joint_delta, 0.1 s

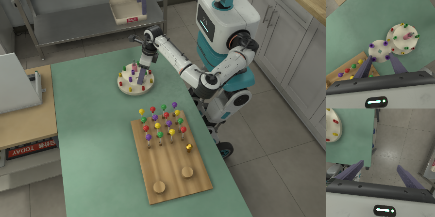R joints 113 79 -88 107 -78 112 -150, 370 -420 232, 0 0 -100, 0 -100 0, 128. L joints 95 36 -76 100 88 -95 36, 508 129 210, 23 -11 -97, -45 -89 0, 64. Torso joints 322. Base. Camera 676 1048 1148, -18 -59 -79, -96 29 0

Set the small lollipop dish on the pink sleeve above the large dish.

R500500500499500500500500 L514424497475501499533491
